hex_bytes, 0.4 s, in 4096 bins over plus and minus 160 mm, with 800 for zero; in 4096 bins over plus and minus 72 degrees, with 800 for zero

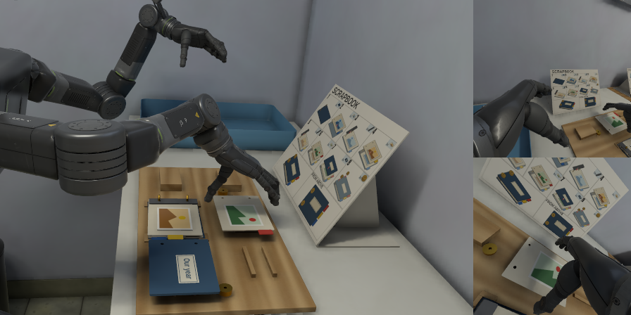R 53 458 940, 2 100 1, 99 -2 17, 96, tips 15 -24 117, 21 118 117, 4 118 118, -13 119 114, -28 116 94. L -73 229 1352, 33 66 -68, -94 28 -18, 96, tips 15 12 123, 21 -106 124, 4 -106 125, -13 -107 122, -28 -104 102. Base. Camera 521, 3 36 93, 100 -10 0

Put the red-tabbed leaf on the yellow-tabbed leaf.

80B80A9908008008000008008008008007F1801800800800800800800800800800800800800800800800000800800800800800800800800800800800800800800800800800800
